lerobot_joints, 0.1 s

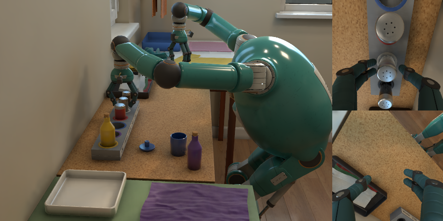R joints 127 81 -63 121 116 -102 -65, 412 -195 156, 0 0 -100, -75 66 0, 71, tips 0 -45 146, 12 43 147, -12 43 147. L joints 119 61 -70 84 -83 98 55, 590 182 75, 0 -1 -100, 100 7 0, 48, tips 0 33 145, 12 -32 146, -12 -32 146. Torso joints 319. Base. Camera 189 1698 663, 14 -92 -37, -99 -15 0
{"right_j1.pos": 127.4, "right_j2.pos": 80.6, "right_j3.pos": -63.3, "right_j4.pos": 121.2, "right_j5.pos": 115.7, "right_j6.pos": -101.9, "right_j7.pos": -65.2, "right_grip.pos": 56, "right_thumb_x.pos": 0.0, "right_thumb_y.pos": -44.9, "right_thumb_z.pos": 145.7, "right_index_x.pos": 11.5, "right_index_y.pos": 43.3, "right_index_z.pos": 146.9, "right_middle_x.pos": -11.5, "right_middle_y.pos": 43.5, "right_middle_z.pos": 146.9, "left_j1.pos": 119.0, "left_j2.pos": 61.5, "left_j3.pos": -69.7, "left_j4.pos": 84.2, "left_j5.pos": -83.1, "left_j6.pos": 97.6, "left_j7.pos": 54.7, "left_grip.pos": 38, "left_thumb_x.pos": 0.0, "left_thumb_y.pos": 33.1, "left_thumb_z.pos": 145.2, "left_index_x.pos": 11.5, "left_index_y.pos": -32.1, "left_index_z.pos": 146.3, "left_middle_x.pos": -11.5, "left_middle_y.pos": -32.2, "left_middle_z.pos": 146.4, "t1.pos": 318.8, "forward.pos": 0.0, "left.pos": 0.0, "turn_left.pos": 0.0}

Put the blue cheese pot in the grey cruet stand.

{"right_j1.pos": 127.4, "right_j2.pos": 80.6, "right_j3.pos": -63.4, "right_j4.pos": 121.2, "right_j5.pos": 115.7, "right_j6.pos": -101.9, "right_j7.pos": -65.2, "right_grip.pos": 56, "right_thumb_x.pos": 0.0, "right_thumb_y.pos": -44.7, "right_thumb_z.pos": 145.6, "right_index_x.pos": 11.5, "right_index_y.pos": 43.5, "right_index_z.pos": 146.8, "right_middle_x.pos": -11.5, "right_middle_y.pos": 43.7, "right_middle_z.pos": 146.8, "left_j1.pos": 119.0, "left_j2.pos": 61.5, "left_j3.pos": -69.7, "left_j4.pos": 84.2, "left_j5.pos": -83.1, "left_j6.pos": 97.6, "left_j7.pos": 54.7, "left_grip.pos": 42, "left_thumb_x.pos": 0.0, "left_thumb_y.pos": 35.8, "left_thumb_z.pos": 145.2, "left_index_x.pos": 11.5, "left_index_y.pos": -34.6, "left_index_z.pos": 146.2, "left_middle_x.pos": -11.5, "left_middle_y.pos": -35.3, "left_middle_z.pos": 146.3, "t1.pos": 318.7, "forward.pos": 0.0, "left.pos": 0.0, "turn_left.pos": 0.0}
